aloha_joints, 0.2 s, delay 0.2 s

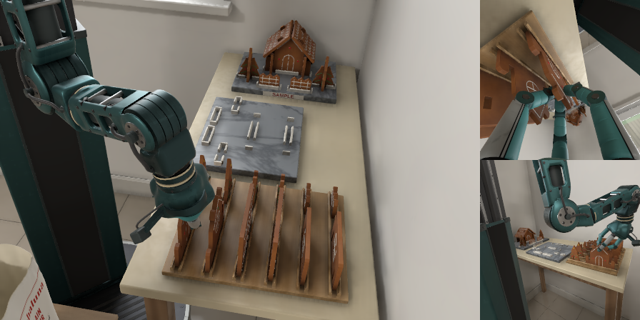R joints -15 0 107 9 -96 -148, 313 145 112, -49 33 -80, -83 9 55, 9, tips 0 -11 153, 13 8 154, -10 6 152. Torso joints 756. Base. Camera 824 -107 658, -64 45 -62, 54 84 5
[-0.254, 0.009, 1.874, 0.151, -1.677, -2.584, 0.06, 0.000, -0.011, 0.153, 0.013, 0.008, 0.154, -0.010, 0.006, 0.152, 0.756, 0.000, 0.000, 0.000]

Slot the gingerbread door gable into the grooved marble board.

[-0.255, 0.014, 1.908, 0.152, -1.716, -2.577, 0.00, 0.000, 0.004, 0.144, -0.008, -0.005, 0.140, 0.005, -0.003, 0.141, 0.756, 0.000, 0.000, 0.000]
